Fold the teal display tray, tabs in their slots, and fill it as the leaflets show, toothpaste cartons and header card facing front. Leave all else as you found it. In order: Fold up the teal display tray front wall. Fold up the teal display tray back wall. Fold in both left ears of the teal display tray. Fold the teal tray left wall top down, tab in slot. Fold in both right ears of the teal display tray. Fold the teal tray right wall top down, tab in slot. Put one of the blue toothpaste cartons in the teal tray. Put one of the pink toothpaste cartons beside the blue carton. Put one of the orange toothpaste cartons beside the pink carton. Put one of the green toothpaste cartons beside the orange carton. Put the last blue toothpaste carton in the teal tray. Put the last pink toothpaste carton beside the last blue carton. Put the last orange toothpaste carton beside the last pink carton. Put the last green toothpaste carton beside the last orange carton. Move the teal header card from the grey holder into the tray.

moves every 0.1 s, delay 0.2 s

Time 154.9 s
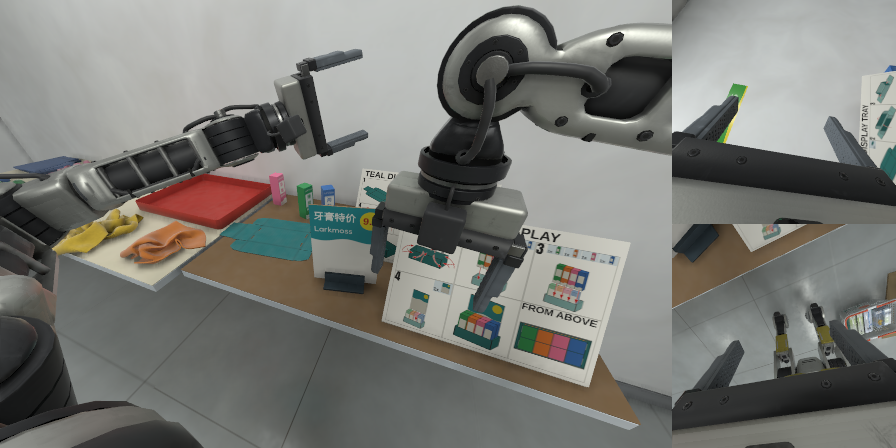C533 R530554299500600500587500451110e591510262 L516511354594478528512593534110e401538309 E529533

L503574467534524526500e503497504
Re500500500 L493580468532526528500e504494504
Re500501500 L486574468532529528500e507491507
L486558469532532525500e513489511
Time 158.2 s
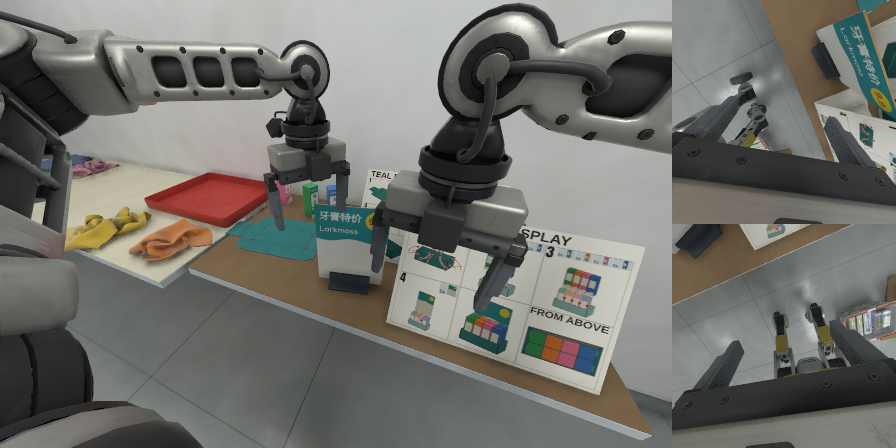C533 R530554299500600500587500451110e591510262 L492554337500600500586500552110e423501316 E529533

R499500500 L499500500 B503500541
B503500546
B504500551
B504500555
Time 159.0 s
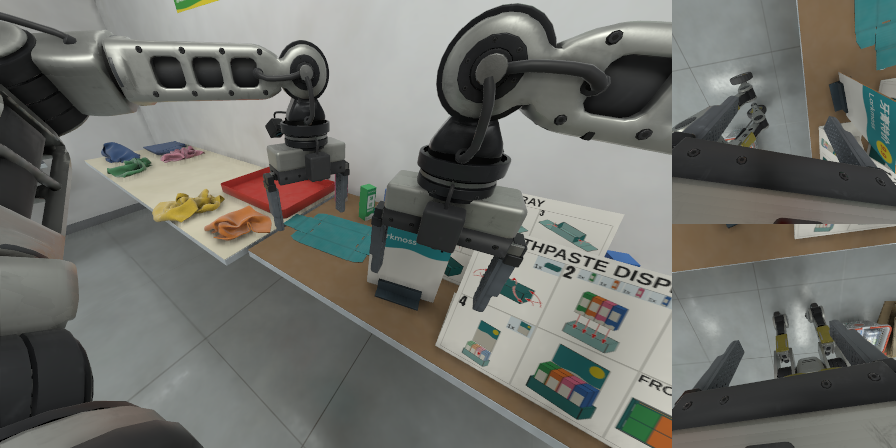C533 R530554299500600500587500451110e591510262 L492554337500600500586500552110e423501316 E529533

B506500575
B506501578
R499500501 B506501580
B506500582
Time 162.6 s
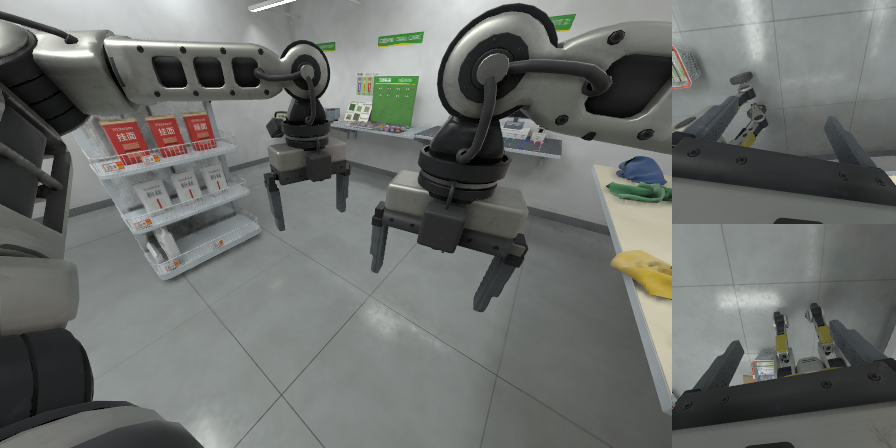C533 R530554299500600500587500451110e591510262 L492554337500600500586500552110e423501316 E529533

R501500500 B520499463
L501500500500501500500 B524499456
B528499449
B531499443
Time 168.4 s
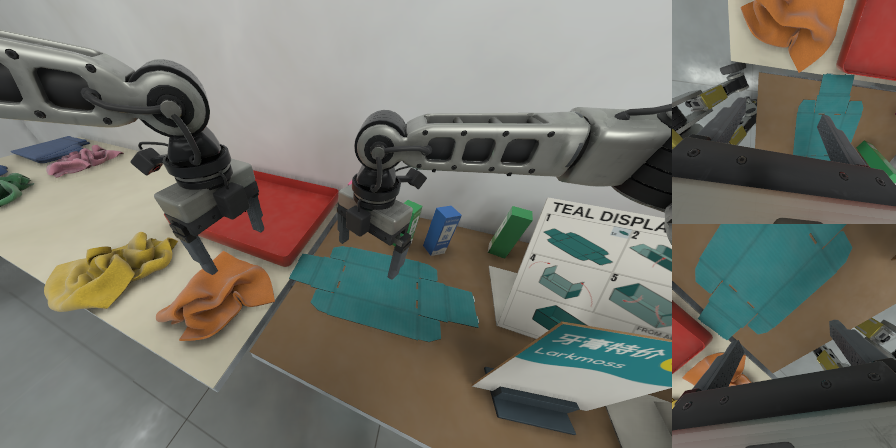C540 R521586325500600499559499419110e589526299 L467572314500600503545497589092e407497283 E500540

R539545527500536500500 L551537490502496498493e550504528
R538544527500535500500 L550537490502496498500
R537543527500534500500 L550537490502497499493
R531535522501528500500 L550537490502497499500
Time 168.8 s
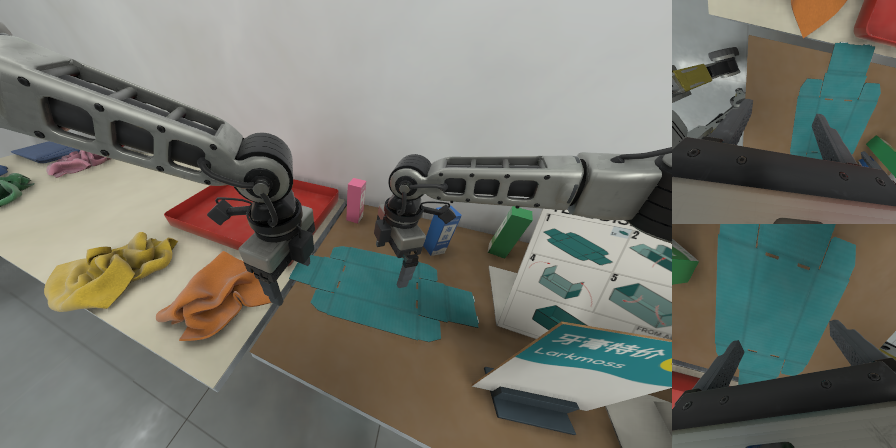C540 R536603335500600500515500401110e595532297 L486586310501600504542496591077e422498293 E500540

R522525516501520499500 L551537490502497499500
R511513509501510499500 L550537490502497498500
R503504503500503500500 L548536491502497498500
L540529493501497499500
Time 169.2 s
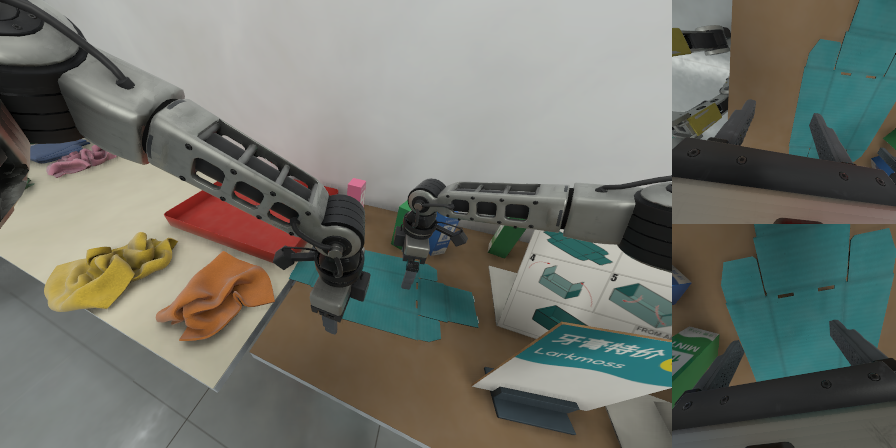C540 R550619345500600500472500404110e596540296 L510603304502600507537493593070e452509303 E500540

L530521495501498499500
L515511498
hold
L501500501
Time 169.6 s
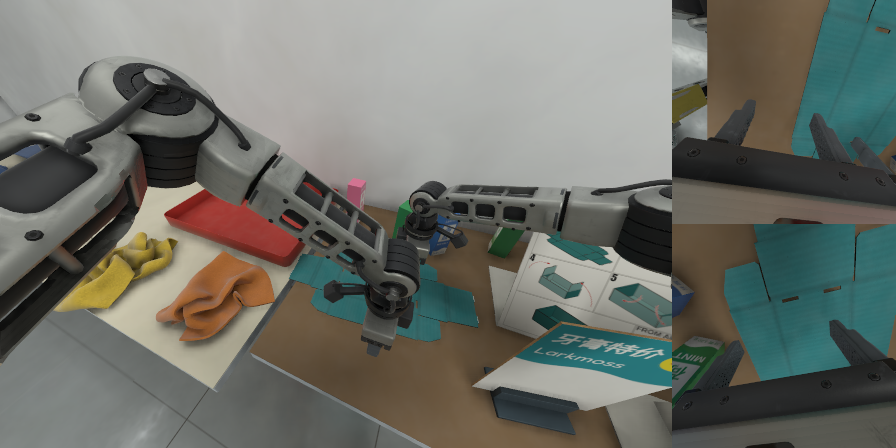C540 R550619346500600500471500404110e596540295 L525615301503600508534491594070e466518303 E500540

hold
L500500500
R500501500
R500509500
R500517500
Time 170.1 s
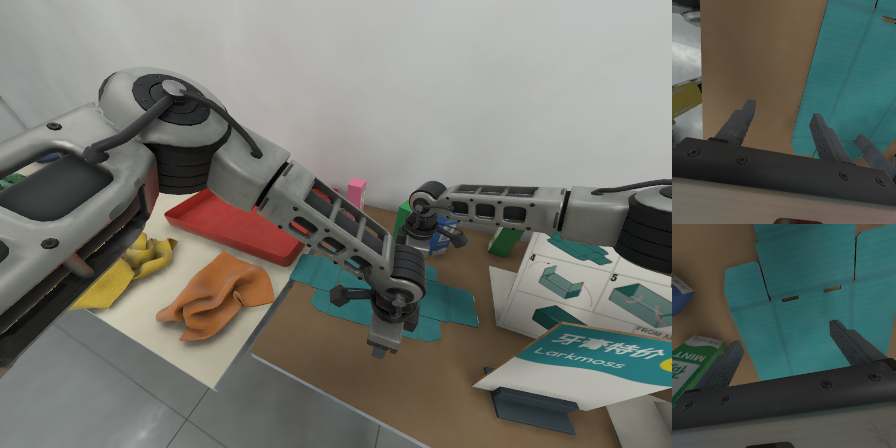C540 R550619346500600500472500404110e596540296 L525615301503600508533491594070e466518303 E500540

R500521500
R500520500
R500516500
R501511499
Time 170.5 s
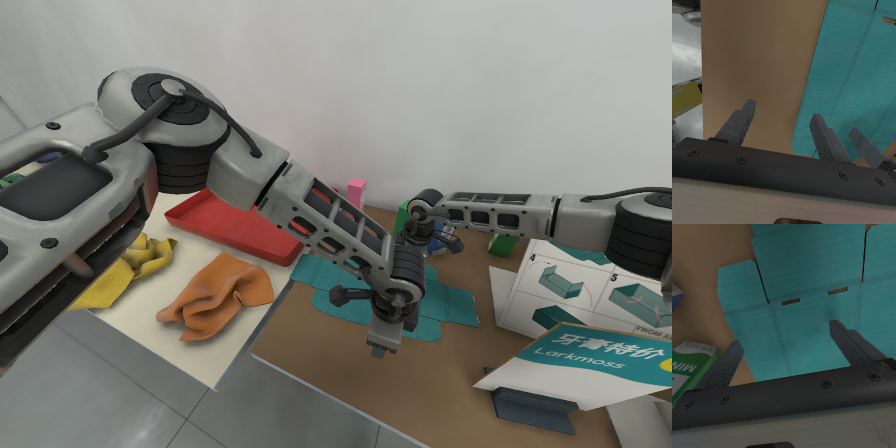C540 R550625346500600500472500404110e595543296 L525615301503600508533491594070e466518303 E500540

R502506493501501500500
R503504484500502500500
R504505479499502500500
R505505478500502500500
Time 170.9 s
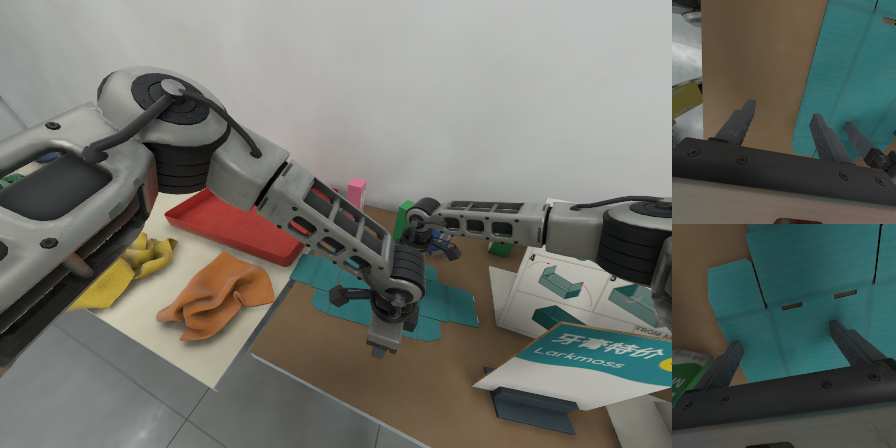C540 R550629344500600500471500404110e596545295 L525615301503600509533491594070e466518303 E500540

R505505478500503499500
R505503480
R504493488499501500500 L501501502e497506502
R504481498 L502503505e497512503
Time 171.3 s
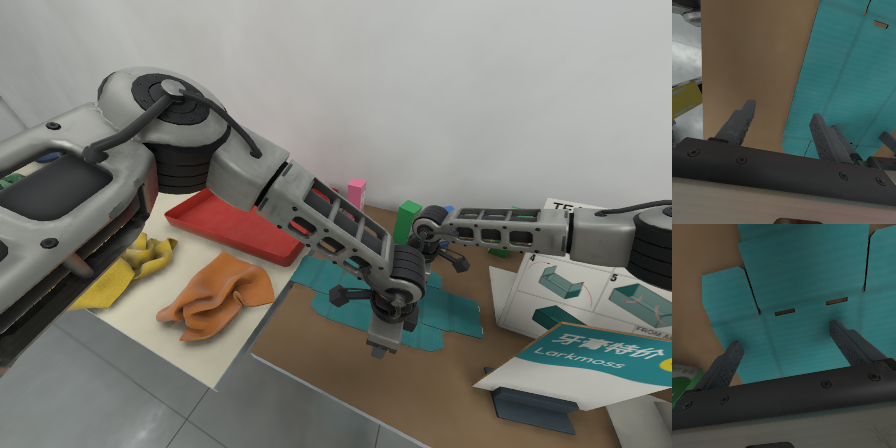C540 R552629336500600500467500406110e601544292 L525615301503600509533491594070e466518303 E500540

R504474511498500501500 L505508512e496519504
R506477517495500502500 L506512517
R504486514 L505510513
L502504505
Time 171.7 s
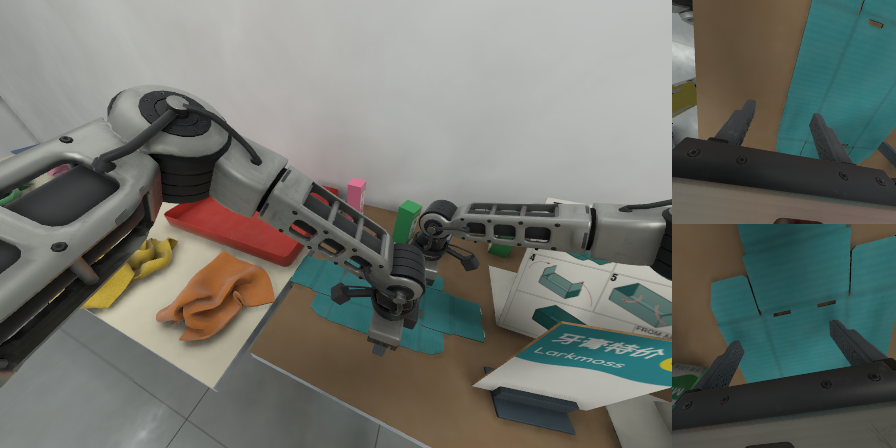C540 R553622336499600498467498406110e603541291 L526617304503600509534491594070e464522304 E500540

hold
hold
R498506510 L498506512
R497513519 L496512521
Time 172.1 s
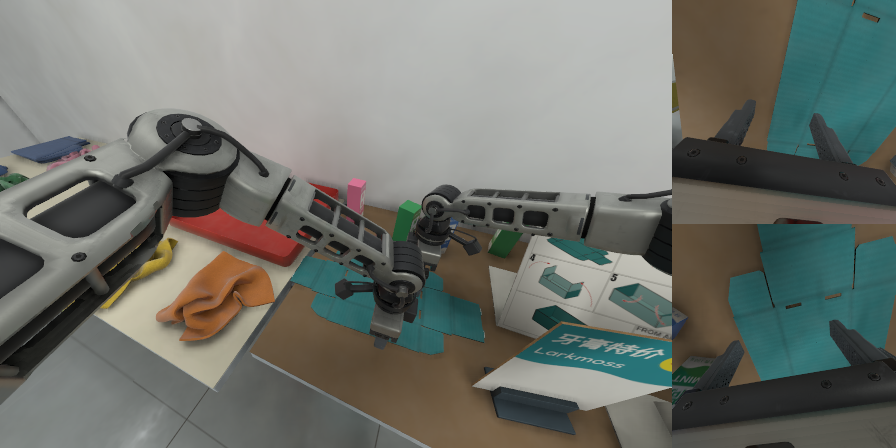C540 R554619339498600495467494406110e601540292 L528619307503600508534491594070e465526304 E500540

R497521515 L497520517e496521502
R499524504e492508503 L499524507e497527501
R500519499e494507503 L500519501e499521501
R499511499 L500511501
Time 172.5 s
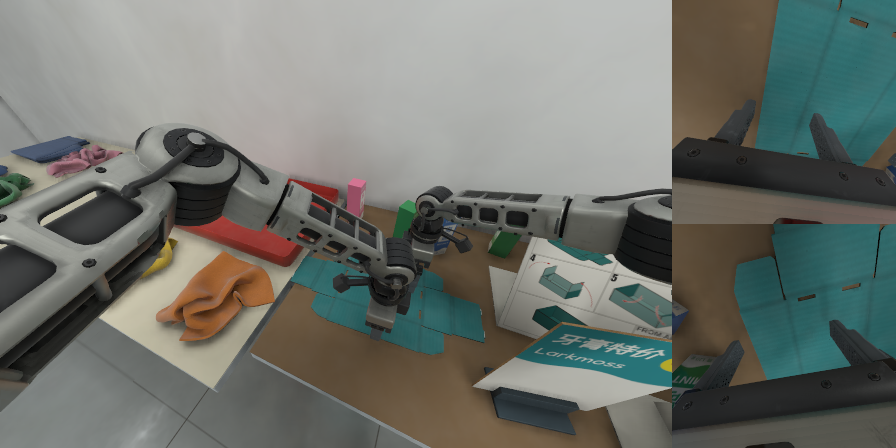C540 R553624344498600494467494406110e597543295 L527624313503600508534491594070e464531304 E500540

L501505502
R500503498499500500500 L501504503
R498503493 L503504508
R496503488499500500496 L504503512501500499496
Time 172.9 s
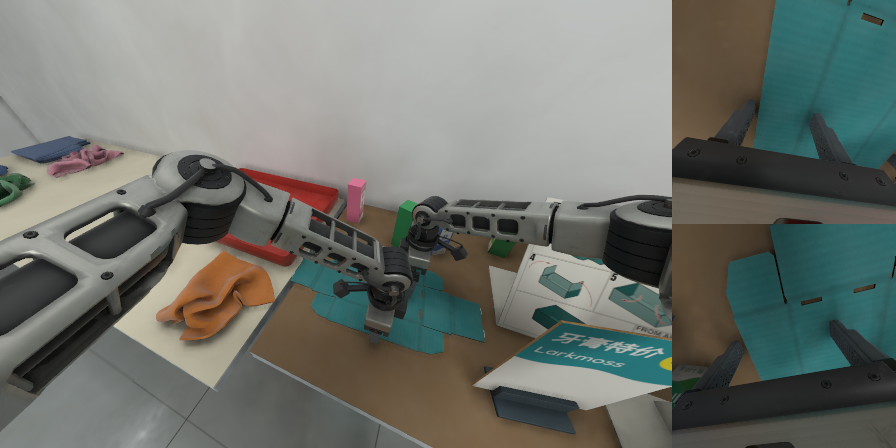C540 R553629345498600496466495406110e595545296 L527628313503600508534492594070e464536305 E500540

R496501488503500499500 L505499513503500499500
R496499491506500498492 L504494511504500499494
R495497492508499497500 L504488511506499498500
R494497492509498497488 L504484510507499496493
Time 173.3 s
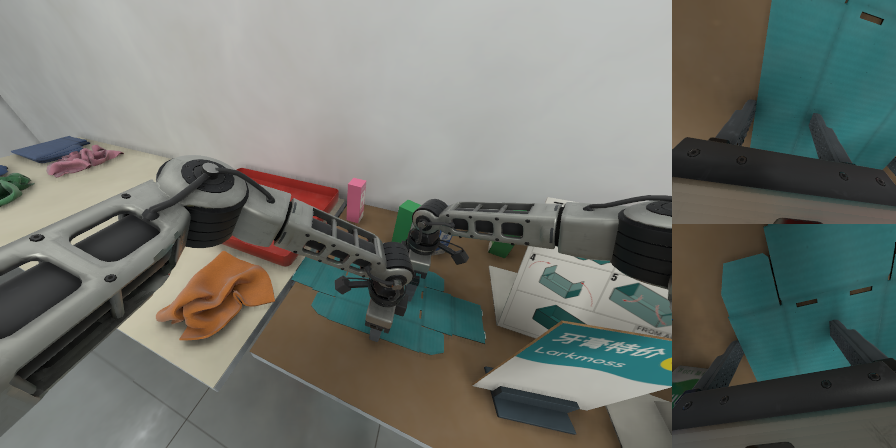C540 R553628343500600499466499406110e597544294 L527629314502600505534495594069e464537304 E500540

R493498491510498497500 L505482511509499495500
R492498489510498497500 L505482513510498495500
R492500490505498499500 L505488512
R493503491500498501500 L504494510
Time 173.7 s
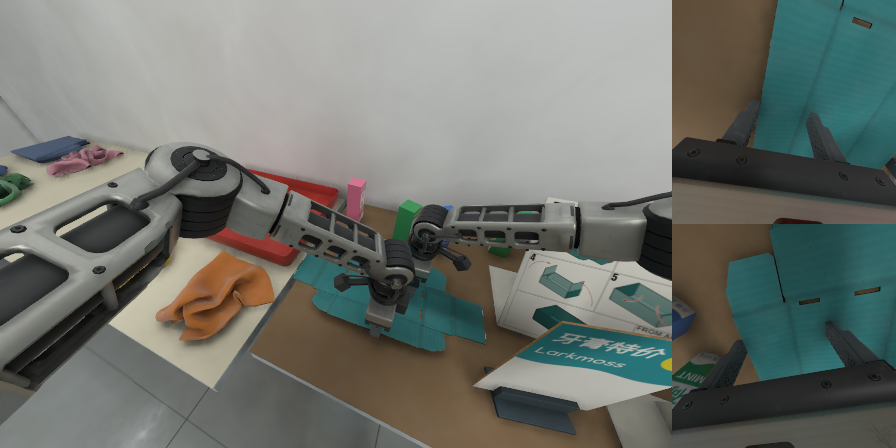C540 R554625343508598519465521409100e601541292 L527623315503599511535488593060e463531305 E500540

hold
hold
R495506496491498503500 L502503504503499498500
R497507500485498505503 L500508499502499499500
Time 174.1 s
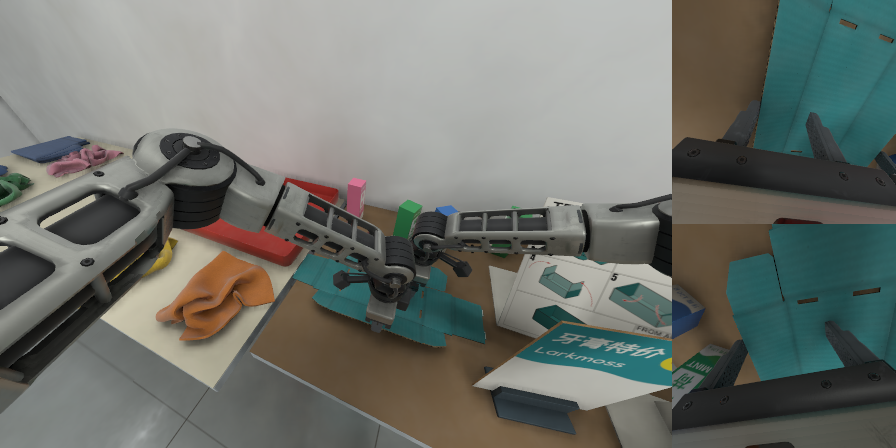C540 R553625343510597524466526410100e601540292 L527621315504599513534486593060e463530305 E500540

R498508503483498507500 L500513495501499499500
R501507506484499507507 L500514491
R501505503488499505500 L499512489502500499500
R498504498493499503500e495504502 L500508493502500499492e500507500
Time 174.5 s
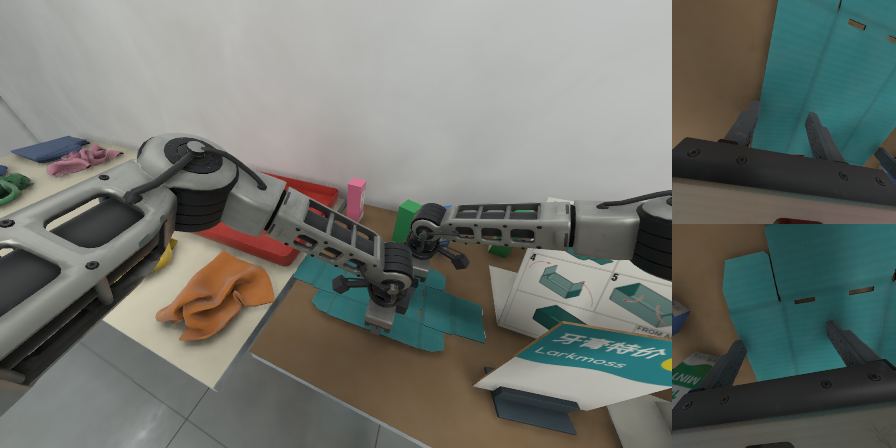C540 R553627343504600508466509406103e599542294 L527624314505599514534485593058e463532305 E500540

R496503491496500501500e499500500 L503504503
R496501487499500500500 L504501511
R497499490504500499500 L505497512502500499500
R496499491506500498496 L505493513505499498500
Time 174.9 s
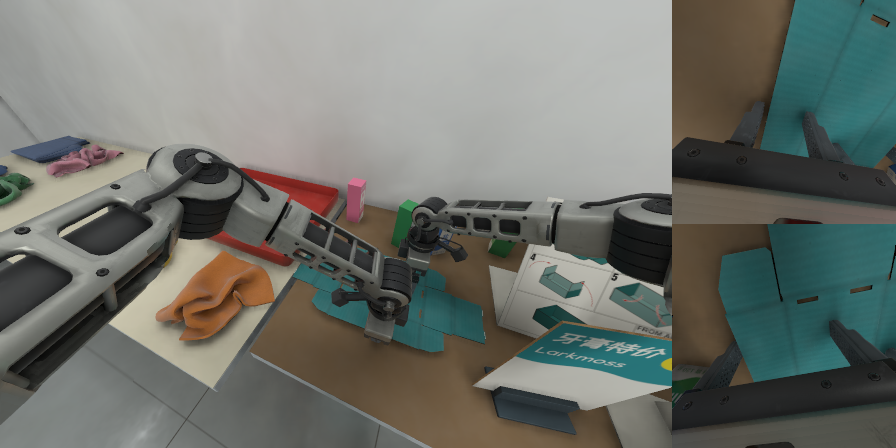C540 R553628343499600496466496406110e596544295 L527628312506599516533483593050e464535305 E500540

R495498491507499498500 L505489515506499498500
R494498490506499499500 L505487516505499496500
R495498489502498503500 L504486517501499489500
R495496489498498509500 L504485518496499482493
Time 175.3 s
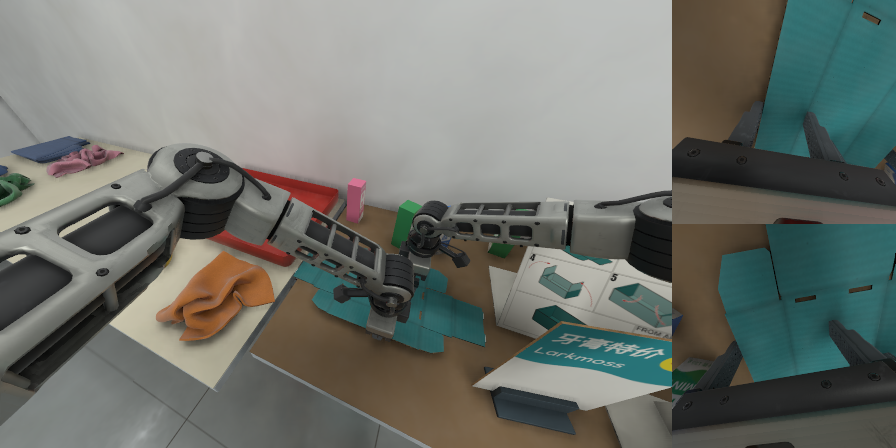C540 R553627342502600507465508407109e599542294 L528626313506598517534483592053e464534305 E500540

R494496490494498513500 L504486518491499480500
R495499490493497514500 L505489518488500481491
R496500493492497512500 L506493517487501482500
R498498496493498510503 L506496514486503483490
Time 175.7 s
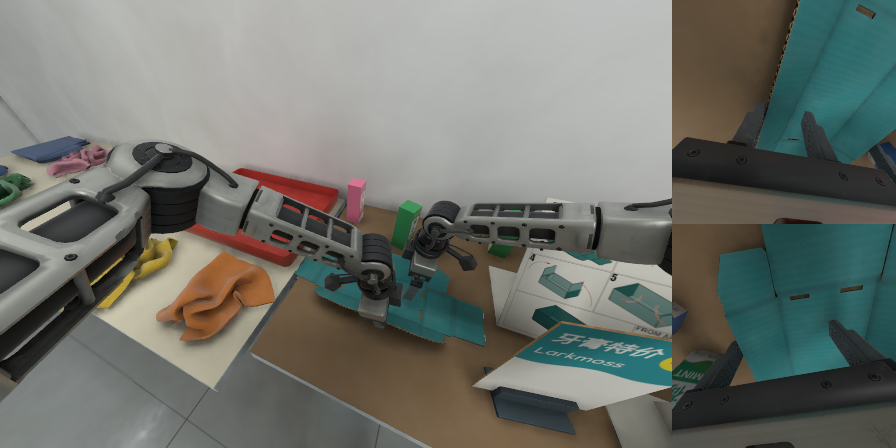C540 R552623341493599510465507407108e604541290 L529620316525597508531484594047e452534307 E500540

R499497498496498508500 L508503511484505484500
R500498499498499505500 L510510509483506487490
L507509504483508494500
R498499497498499502500 L503504501486509500480
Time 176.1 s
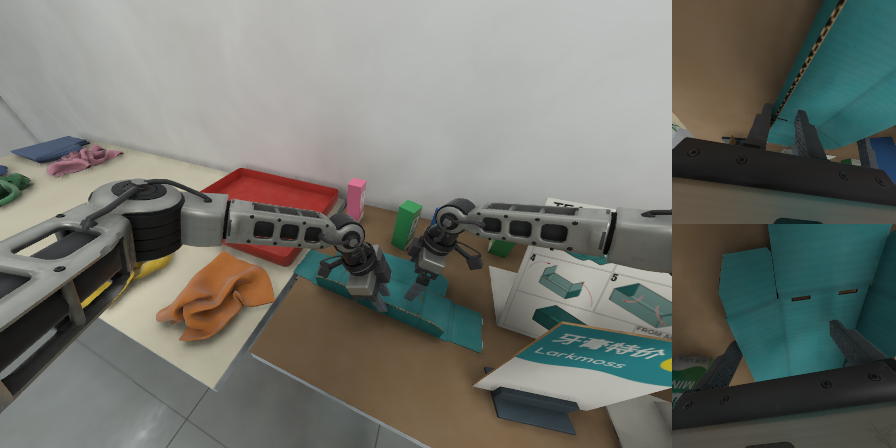C540 R552623340478598502467494406110e607543287 L532620322548586482534500594020e444551304 E500540

R496490489491497505500 L501501500495504501500
R494481478483495508500 L501501504503497499500
R491480471483494507500 L501501505505496498500
R490486467486495505500
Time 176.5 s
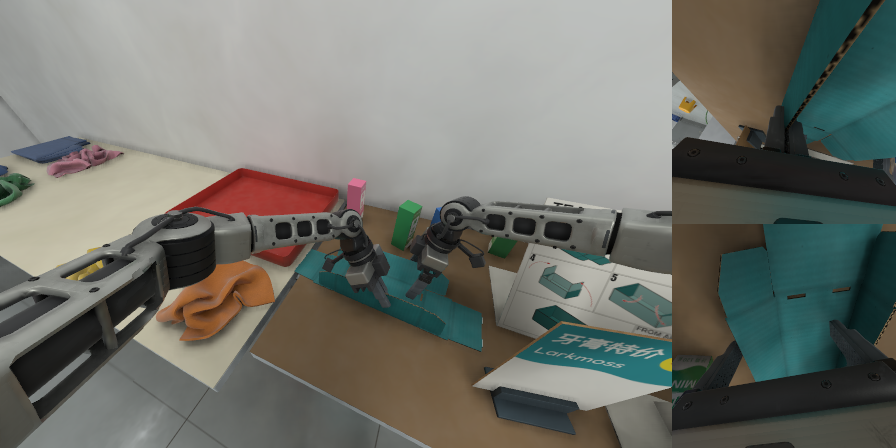C540 R551619338473596494469486406110e607542287 L533621321547581464543514589002e449555303 E500540

R490495467
R491503471498500500500 L500501505
R495509483503501499500 L500501505502497500500
R500512498507502499500
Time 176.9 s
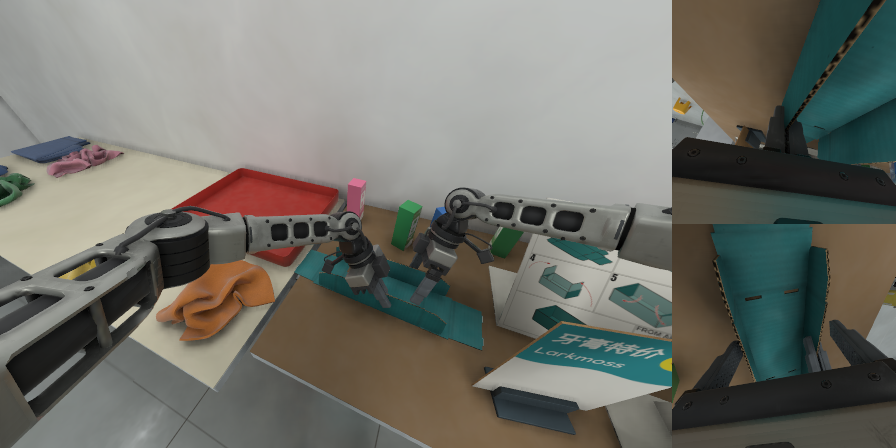C540 R548614328468592480475471408110e609542286 L533621321549581467542512590002e448555303 E500540

R502511506510503497500 L499501503503496500500
R502508507512504496500 L499501501504496499500
R501506508513504495500 L498501500504496499500
R501505508513504495500e503494498 L498501500504496499500
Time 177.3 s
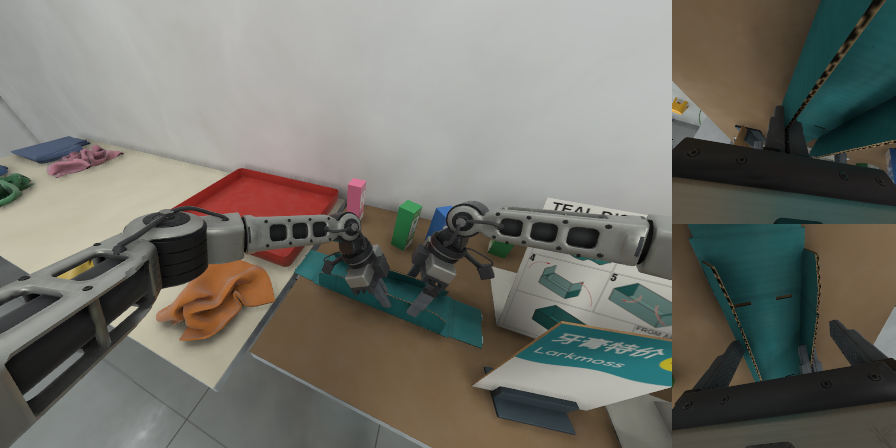C540 R547617326470595491472482406110e612542283 L533621321550581469541510591002e447555303 E500540

R501502505508503497500 L496499501505495499500
L493495502505495500526
L484484507505496502500
L474474511505497504515
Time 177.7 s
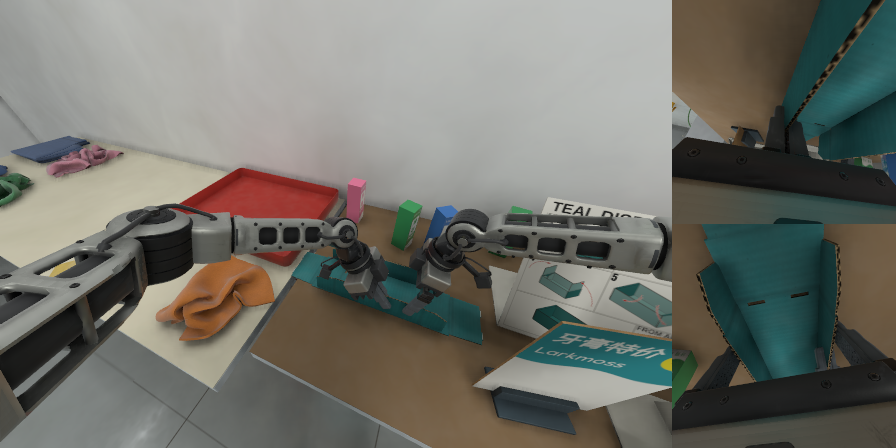C540 R547619329475596509466500406110e613540282 L533621320553581476537503593002e442553303 E500540

R501501499 L468472515506498506500
R501501497 L465476516507498508511
R502501493 L462485519510497512500
R502500490 L458494522514497515540e487467499
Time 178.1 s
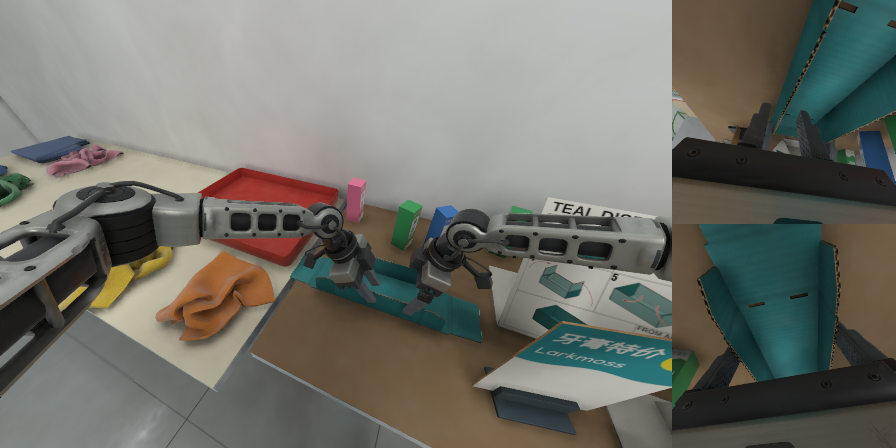C540 R548619329476597509466500406110e614540281 L521611326549586487532496595046e430541304 E500540

R502500489 L456498523516497517540
R502500490 L458498522515497516534
R502500494 L474499514510498510500
L491500505
